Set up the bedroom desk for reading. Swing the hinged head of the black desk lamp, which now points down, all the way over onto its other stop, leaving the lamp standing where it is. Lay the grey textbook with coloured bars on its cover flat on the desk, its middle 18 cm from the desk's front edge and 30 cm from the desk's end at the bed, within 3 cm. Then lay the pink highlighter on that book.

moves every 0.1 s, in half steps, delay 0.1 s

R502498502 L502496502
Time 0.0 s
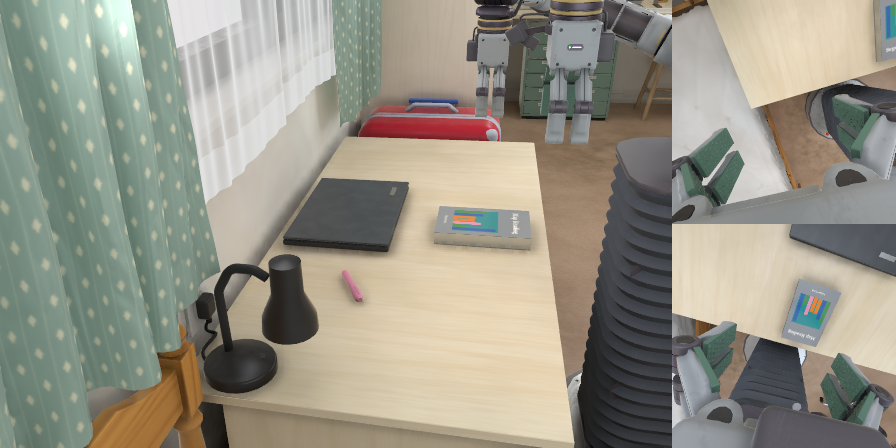C526 R572591557501600501523499597112e628548639 L574569460500600501524499597112e657532406

L489504495500502504500
L470514488503502510500
L447524476506504517500
L426534469507506523500
L417540464507506527500
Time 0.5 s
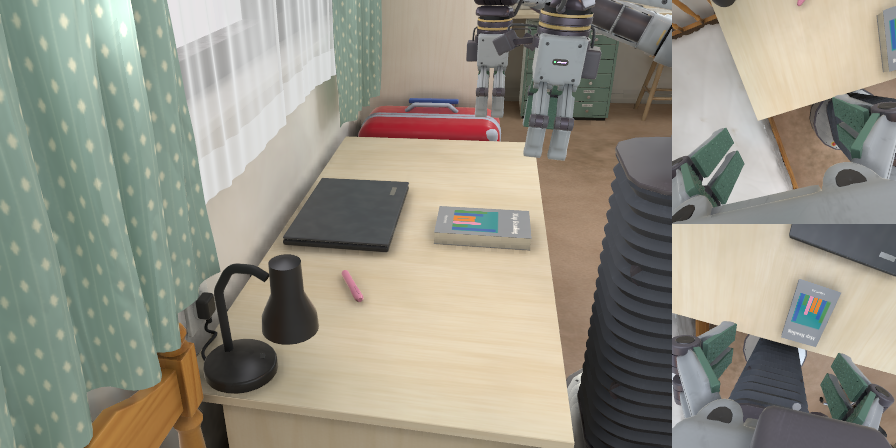C526 R572591557501600501523499597112e628548639 L564574456490599504526498596112e655536404

L415540462510508529497
L413538464510508529500
L411540463508506529497
L411542465510508531500e482552486
L413542468512508533500
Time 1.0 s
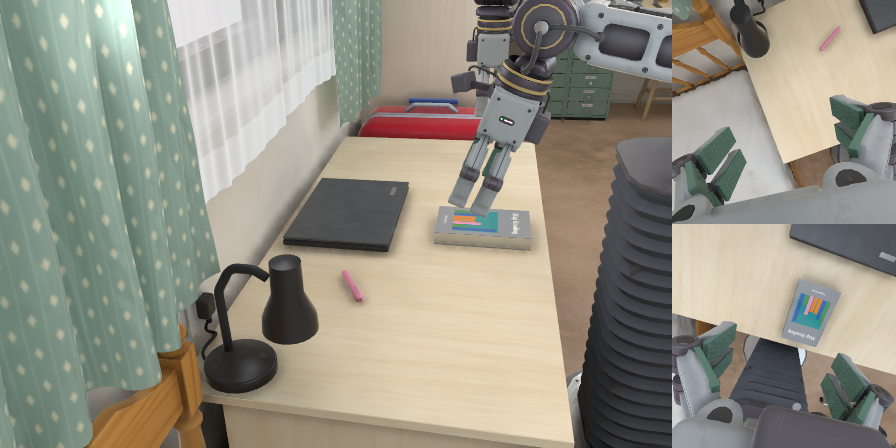C526 R572591557501600501523499597112e628548639 L539586446466593515533497594108e650550398

L420540472512508535500
L429538477515508536497e488584485
R504496501 L438532484516508534500e497560490
L446528491516508532500e498530496
L453526494516508532500
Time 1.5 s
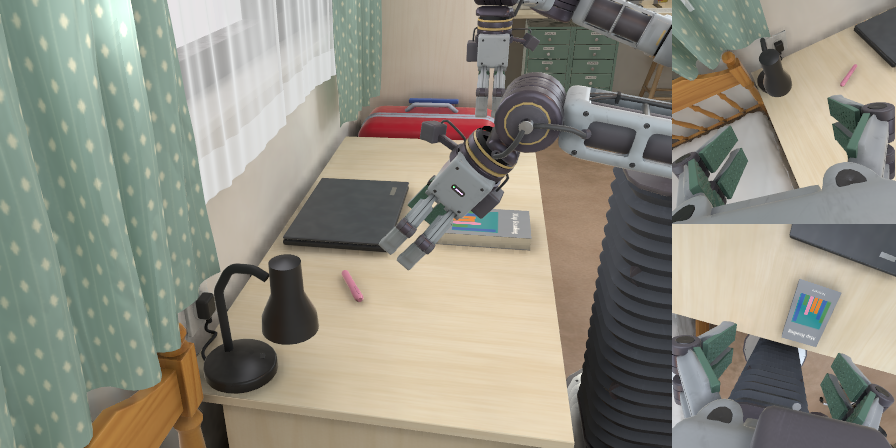C526 R572591556501600501523499597112e628548639 L518597439442576531542495591105e647568395

L457526495518508532500
L459526495518510532496
L462526499520510532500
L466524500520508530500
L474520501518506528500
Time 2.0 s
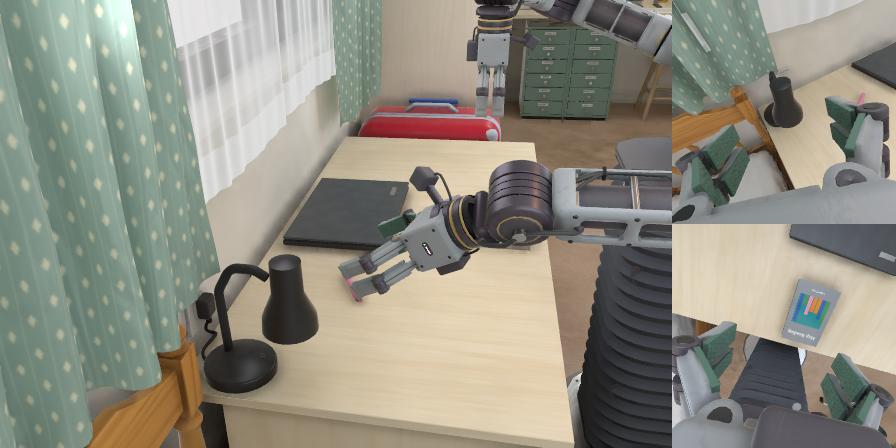C526 R572591557501600501523499597112e628548639 L505606438428550548552493585101e647574394

L478516503515506526497
L480514504515506524500
L483516508515508522500
L483514508515508522500e481570512
L485514508515508522500e478588517
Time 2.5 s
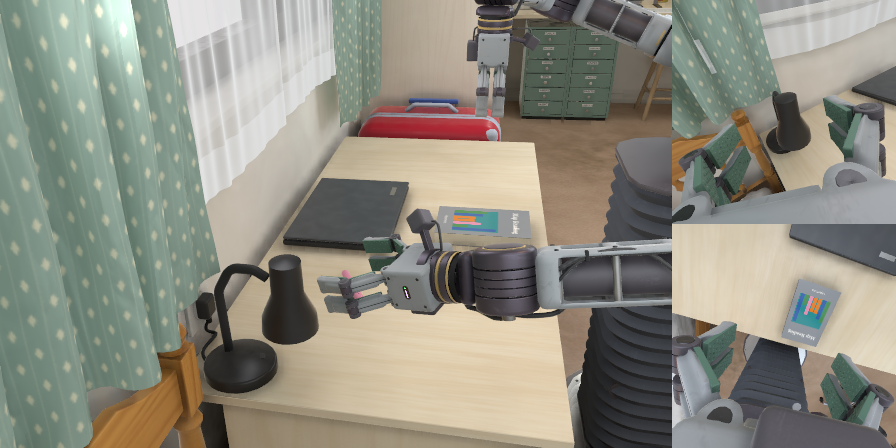C526 R572591557501600501523499597112e628548639 L498611439423524559559493580098e643583395

L486516504517508524500e481604525
L489518507517506524496e480610533
L487512510517508526500e473608546
L486516514520510528495e463604559
L486516516522510530500
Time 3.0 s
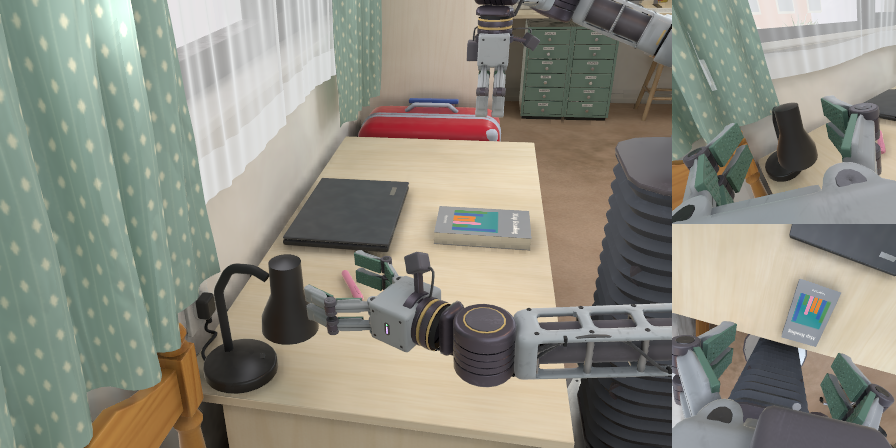C526 R572591557501600501523499597112e628548639 L493617440426497567567495574093e638609402

L486516516522510530500
R502498502 L486514514522510528500e440570584
L490512513519508526497e440552584
L493510511515506520500e447532573
L497502508510504513500e458514552
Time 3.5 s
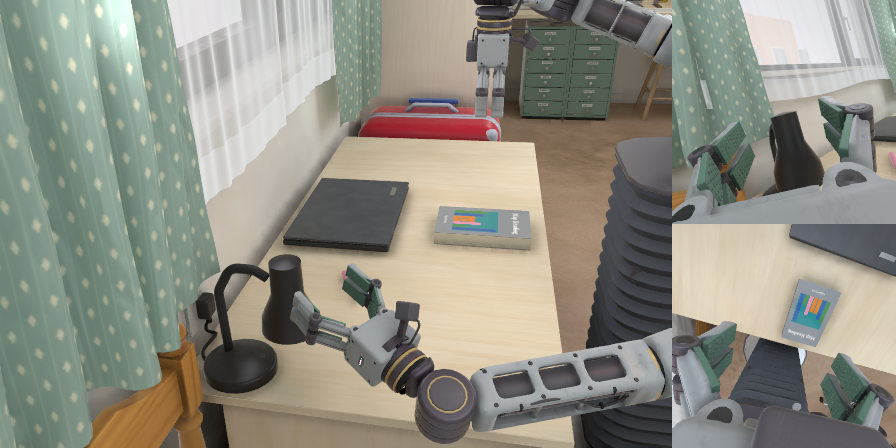C526 R572591557501600501523499597112e628548639 L489622443437465569574499567089e626629423

L501500506
hold
hold
L502496502
L493498509500500500497
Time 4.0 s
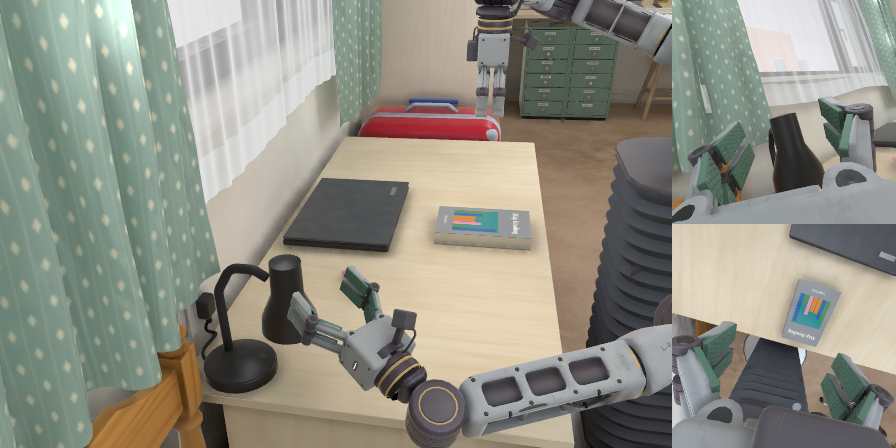C526 R572591557501600501523499597112e628548639 L489623444439461569575500566090e621631429

L477498523e461498539
L462498537498500500493e445494559
L454498548e436482566
L456492550500498500496e438474556
L465490545e451470542
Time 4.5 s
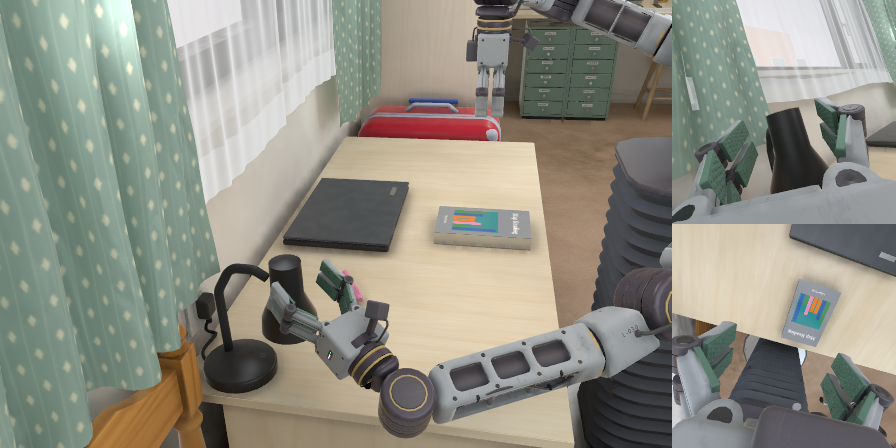C526 R572591557501600501523499597112e628548639 L479624452439461569575500566080e611630439

L478490531e463474527
L492494515e478482515
Le489490507
hold
L506494501500500500460
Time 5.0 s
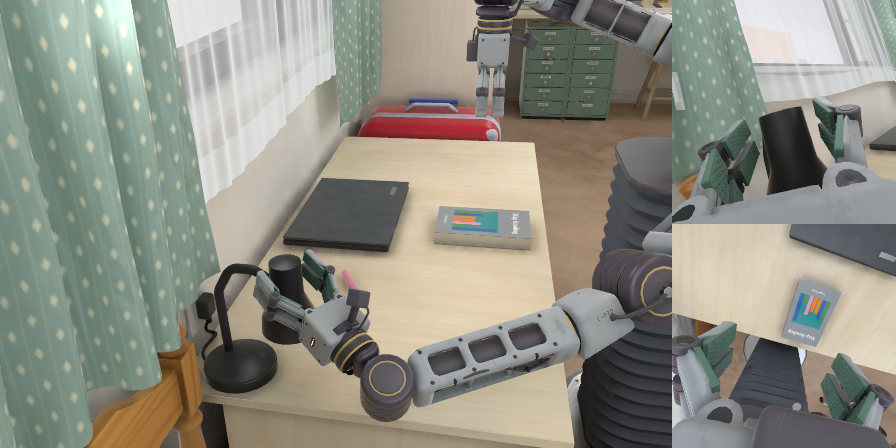C526 R572591557501600501523499597112e628548639 L474623458439461569575500566078e605626445

L506494501500500500460
L504494501500500500460
L504494501500500500460
L504494503500500500469
hold
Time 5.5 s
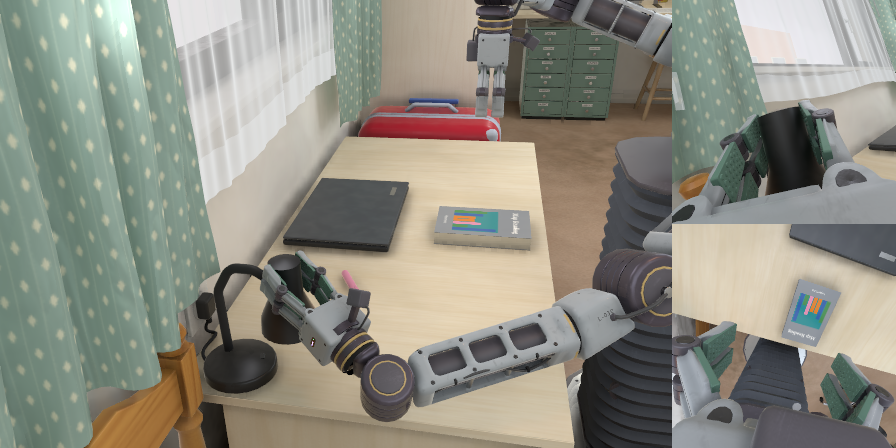C526 R572591557501600501523499597112e628548639 L474623458439461569575500566048e605626445

L502496502500500496500
L502496502499500488500
L502498502499500478500
L502498500498498470500
L502500500498498464500
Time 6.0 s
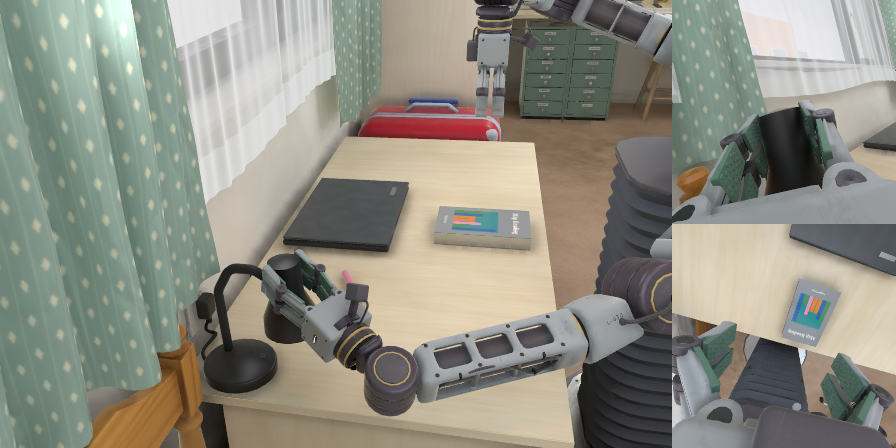C526 R572591557501600501523499597112e628548639 L474623458436468570575493565048e608628443

L500500498497498462500
L500500498497498462500
L500502498497498460500
L500502498495498460500
L500502498495498460500e503460459
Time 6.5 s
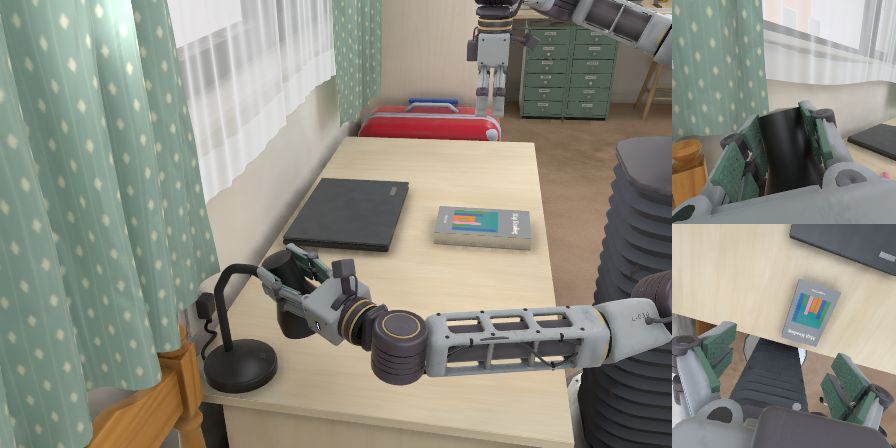C526 R572591557501600501523499597112e628548639 L473621458430491571570469565047e614627433

L498504498495498460500
L498504498495498460500
L500504498493498459500
L500504498493498459500
L498506496493500459500
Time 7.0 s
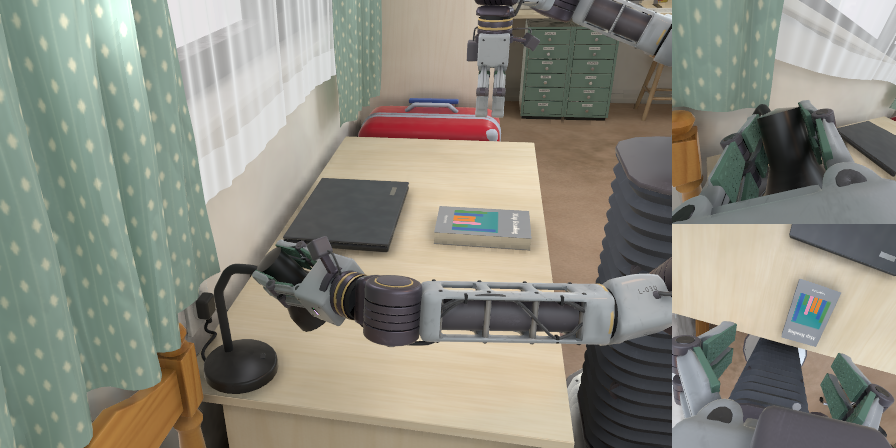C526 R572591557501600501523499597112e628548639 L472620458433515573557448564047e612616425

L498506496493500459500
L498506496493500461500
L498506496493500463500
L498506496492500465500
L498506496492498467500
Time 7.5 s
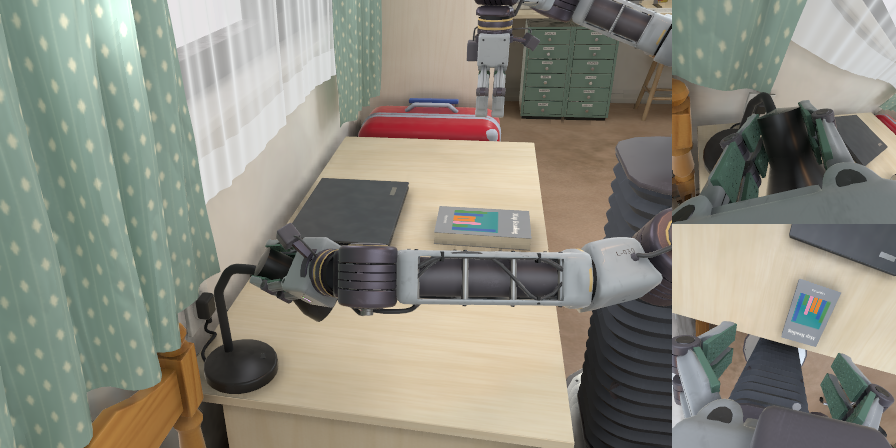C526 R572591557501600501523499597112e628548639 L471619458444536574539433563047e604605429

L498506496492498471500
L501508496493498475500
L504510498493496477500
hold
hold
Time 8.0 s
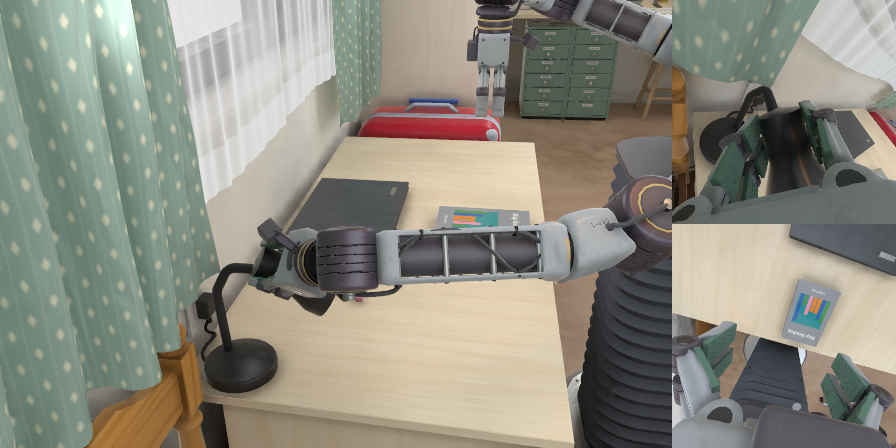C526 R572591557501600501523499597112e628548639 L470618458451544575531428562049e597597436

R501518512501496506495 L503508496493494495530
R501542522499492510485 L507504493494496501500
R500564534500488514500 L516488486
R503578544500484520482 L529464476498498498500
R506584548501482522500 L546440466e532488448
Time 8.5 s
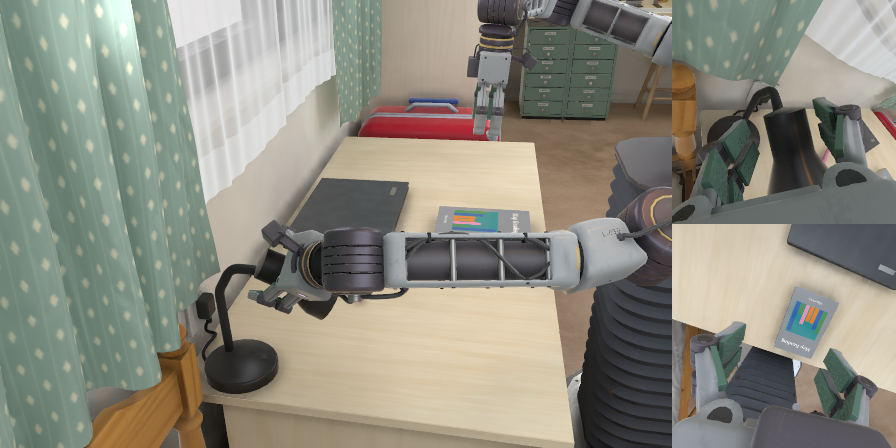C526 R571602562492600501515501599095e630552645 L471618455449545573531430565079e600598432

R506586546501482522487 L556422463496502499496
R503588544503484522500 L557420475488512498500
R501588542502484520491e523534539 L552428496482520498493
R498590536500486516500e520534534 L540452513477524497500
R500586530499490512497 L529476525475528495495
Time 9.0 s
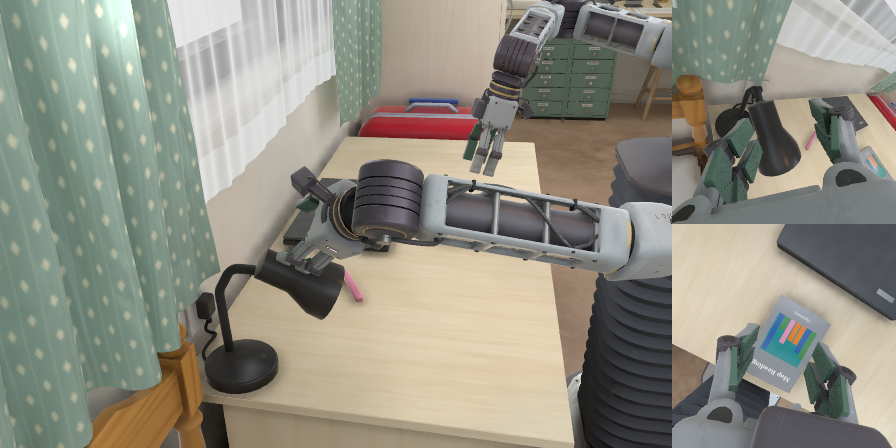C526 R572628574472596499499500600070e638562661 L485599449456554572536437569071e608593420

R503584522501492510500 L522488530473528497500
R502580514501494508500 L520496530473528497496
R503568506 L522498528473528497500
R502550504 L520500528473526497496
R504526501 L518502530473526495500
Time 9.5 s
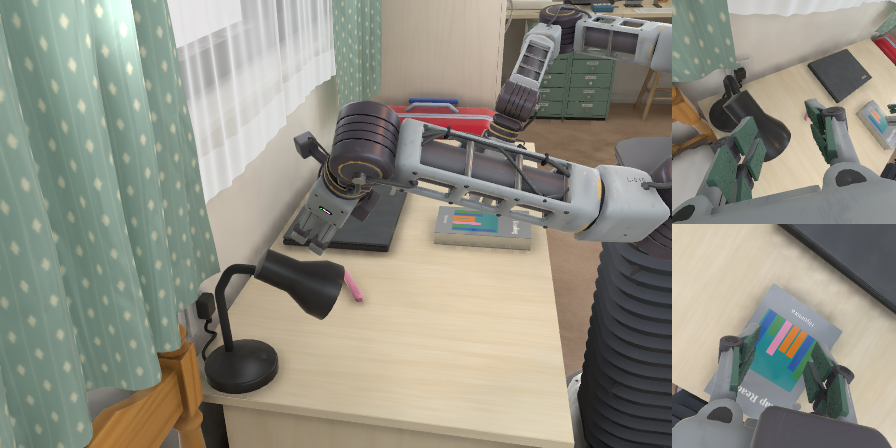C526 R572650578466594498493500600068e640572665 L490599456476572565553454571060e602585426

L518502532473526495495
L518504534473528497500
L516508534473528497496
L515512538473526497500
L515514538474524499500
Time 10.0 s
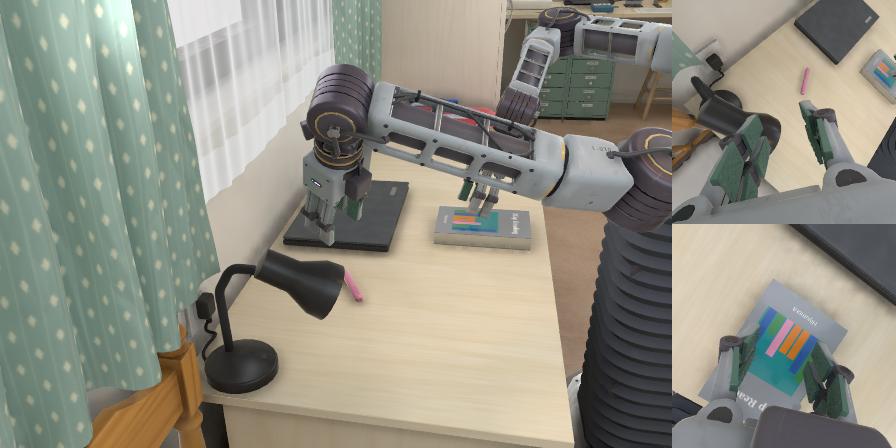C526 R572652578466594498493500600068e640574665 L494601465493587548570470565049e595580436

L514510533480520498500
L511506527486516498500
L508502515492508499500
hold
hold
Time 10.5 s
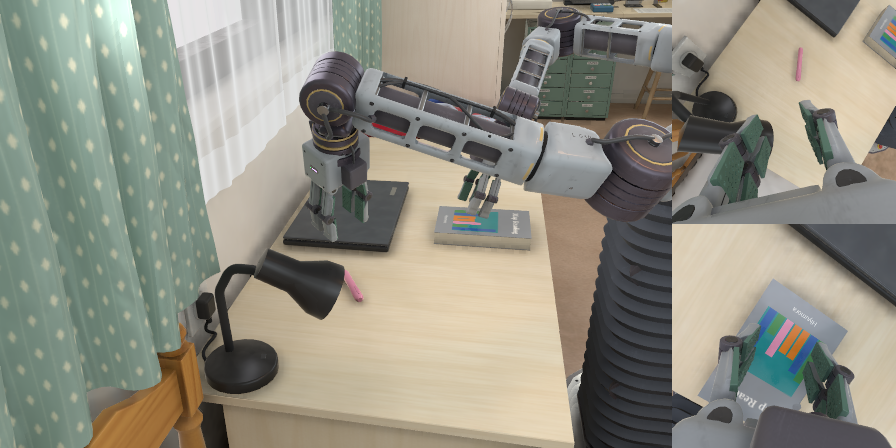C526 R572652578466594498493500600068e640574665 L496604472500594535579478558049e593579441

hold
hold
hold
R502496504 L506494503
hold
hold
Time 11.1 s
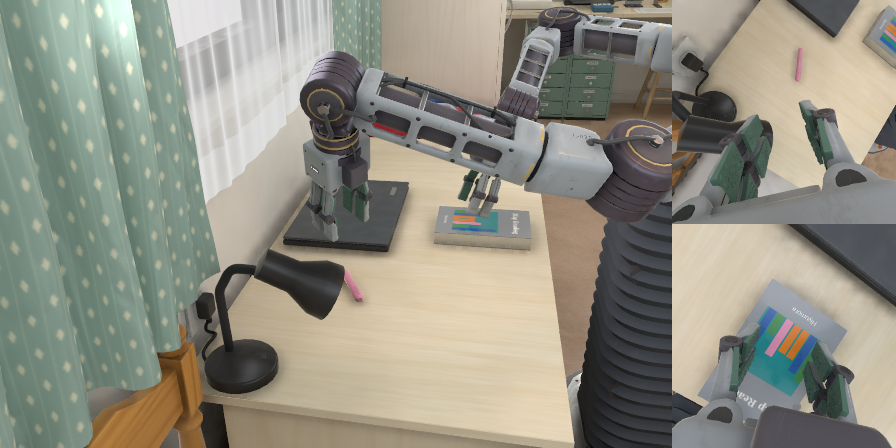C526 R572652578466594498493500600068e640574665 L496604472500594535579478558049e593579441

L504496503
hold
R502498502
R502502502
R502506502
R502508502
R504510501
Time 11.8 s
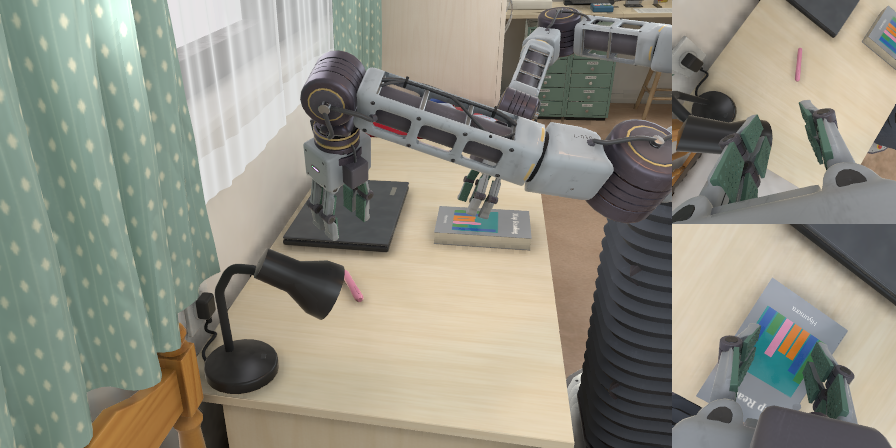C526 R572653578466594498493500600068e640574665 L496604472500594535579478558049e593579441

R504510500 L504496501
R502508500
R502508502
R502508502
R502508502
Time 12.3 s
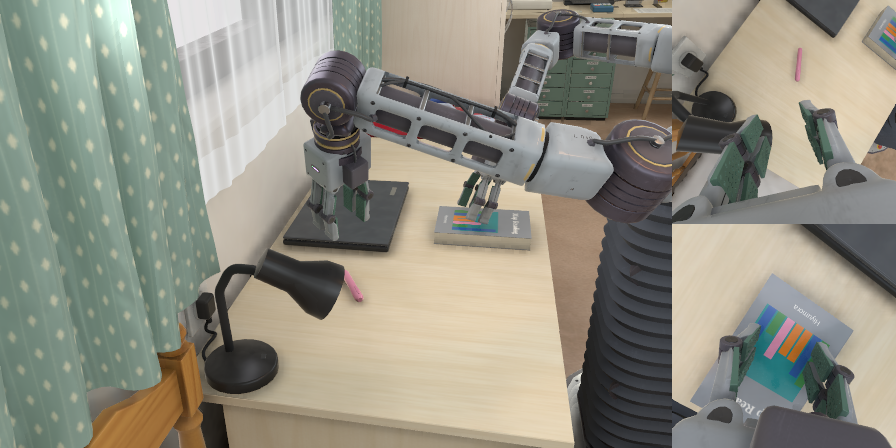C526 R572656578466594498493500600068e640576665 L496604472500594535579478558049e593579441

R502508500
R502508500
R502508502
R502498502
hold
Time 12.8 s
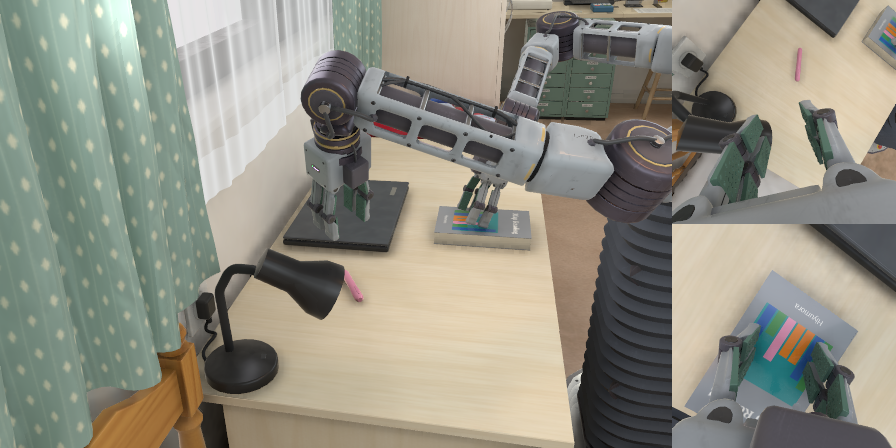C526 R572658578466594498493500600068e639577665 L496604472500594535579478558049e593579441

hold
hold
hold
hold
R502508502
R502516502
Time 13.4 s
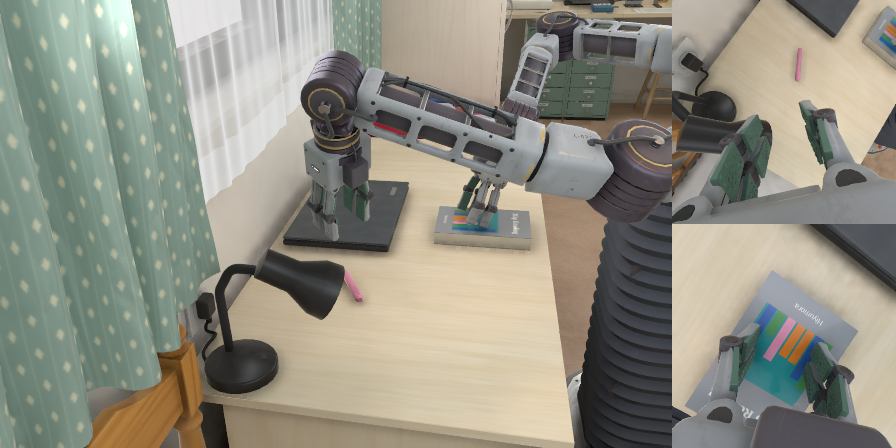C526 R572658578466594498493500600068e639577665 L496604472500594535579478558049e593579441

R502518502
hold
R504516501500500500497
hold
hold
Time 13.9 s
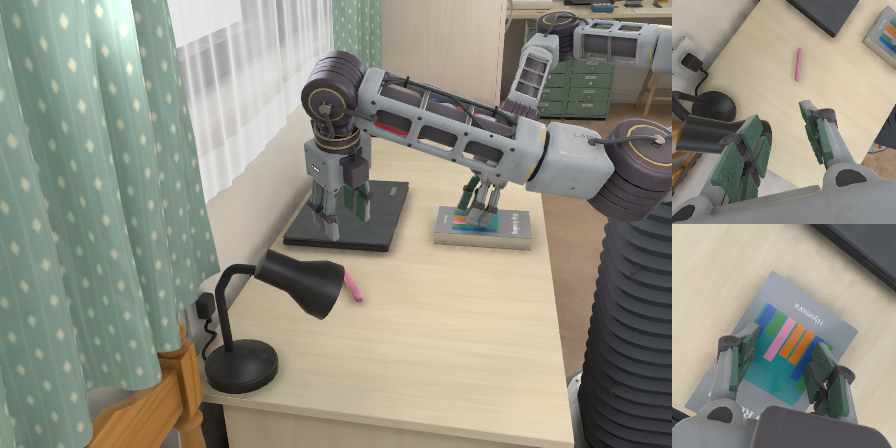C526 R572658578466594498493499600069e639577664 L496604472500594535579478558049e593579441

hold
hold
R496516482
R487516459
R477516432
R474516419498500500500
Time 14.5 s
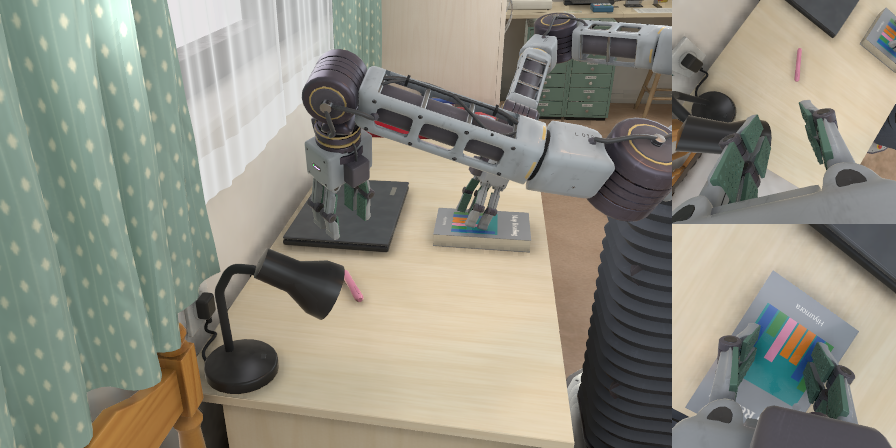C526 R570658574466594498493499600068e636578661 L497604472500594535579478558049e593579441

R473516409
R470514405
R470514403
R470514403
R472514403
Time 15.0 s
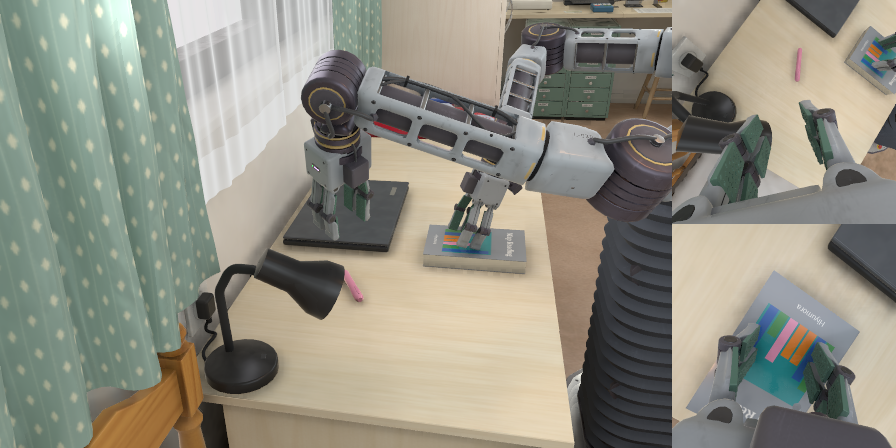C526 R562658550466594499493498600069e622580639 L496604472500594535579478558049e593579441

R470514401
R470512401
R470512403
R470512405
R470512403
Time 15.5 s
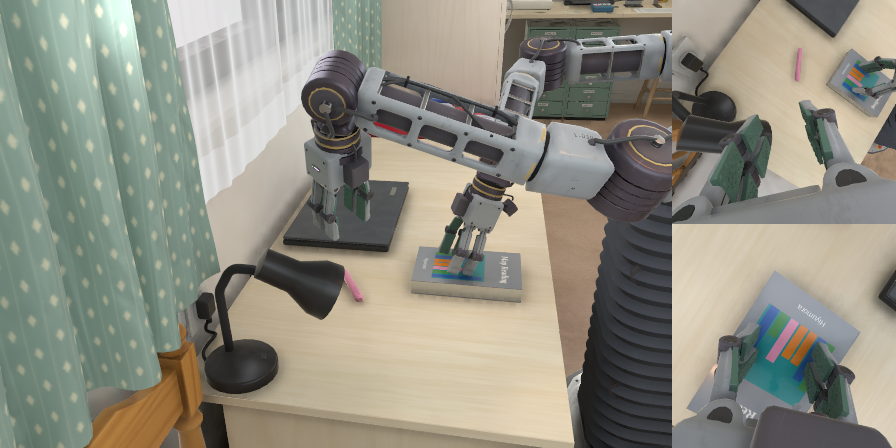C526 R553658524467594500493498600069e615583613 L496604472500594535579478558049e593579441

R470512405
R473512411
R479512426
R486512449
R494512470
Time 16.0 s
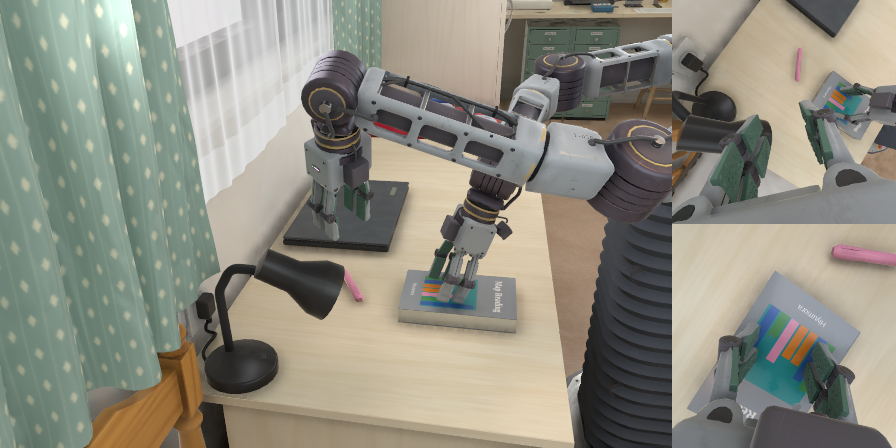C526 R544658501467594500493498600069e616587586 L496604472500594535579478558049e593579441

hold
hold
R501512496494500501500
hold
R501508494494500501510 L502500504498502500496
